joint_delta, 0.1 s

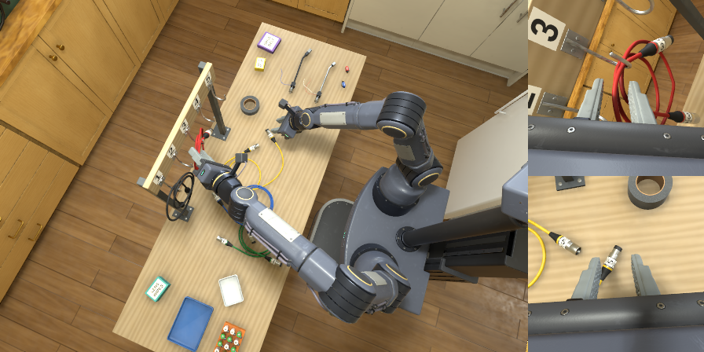R joints -38 39 -48 111 52 7 135, 556 -223 98, 57 -5 -82, -9 -100 0, 36. L joints -13 31 1 80 37 9 58, 698 58 360, 83 -45 -33, -49 -28 -83, 30. Torso joints 478. Base. Camera 403 282 1222, 11 -26 -96, -93 -37 -1

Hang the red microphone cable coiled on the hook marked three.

L500500500500500500500499
